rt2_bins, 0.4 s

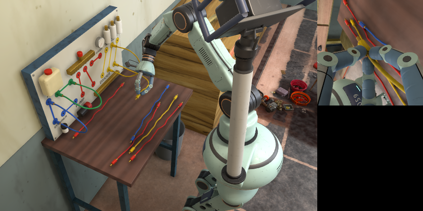R 440 -29 969, -14 77 -62, -9 -64 -77, 6, tips 0 -15 147, 9 2 145, -9 2 145. Base. Camera -132 911 1948, 32 -64 -70, -89 -45 1

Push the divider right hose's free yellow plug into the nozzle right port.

0 144 87 174 156 171 55 255 128 128 127 128 128 128 128 128 128 128 128 128
